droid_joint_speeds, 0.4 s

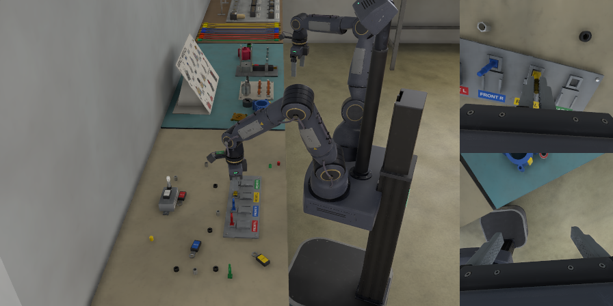R joints -12 3 -27 89 -18 83 -14, 377 -389 246, 0 0 -100, 0 -100 0, 110. L joints 23 15 11 115 -30 50 38, 381 313 58, 0 0 -100, 50 -86 0, 7. Torso joints 497. Base. Camera -231 1576 1177, 37 -74 -57, -90 -43 -3

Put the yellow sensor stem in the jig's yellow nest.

[0.00, 0.00, 0.00, 0.00, 0.00, 0.00, 0.00, 0.00, 0.01, 0.03, -0.02, 0.00, -0.02, -0.03, 0.01, 0.96, 0.000, 0.000, 0.000, 0.000]
